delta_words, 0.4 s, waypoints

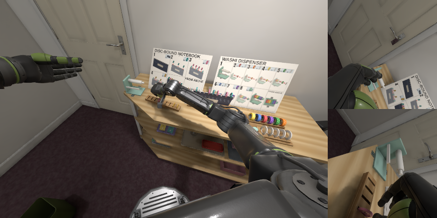R -35 480 570, 10 87 47, -86 -16 48, 4, tips 15 33 125, 15 61 126, 6 43 74, -10 40 66, -21 39 60. L -286 157 363, 78 20 59, 62 -35 -70, 96, tips 15 12 123, 21 -106 124, 4 -106 125, -13 -107 122, -28 -104 102. Base. Camera 545, 0 73 69, 100 0 0

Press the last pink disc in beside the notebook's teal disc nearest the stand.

R right 2 down 24 near 2 tipaway 0 close 4t500506500i501494500m500500500r500499499l500500500 L left 1 tipaway 0 B500500500
